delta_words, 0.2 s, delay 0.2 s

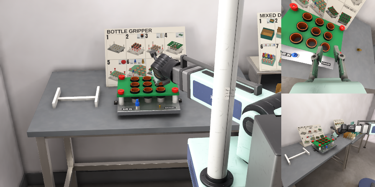R 71 761 1523, 1 65 76, 91 -32 26, 33. Camera 923, -1 48 88, 100 3 0

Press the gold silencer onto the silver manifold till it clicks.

R right 99 down 11 away 47 tipnear 15 ccw 24 tipright 9 open 3
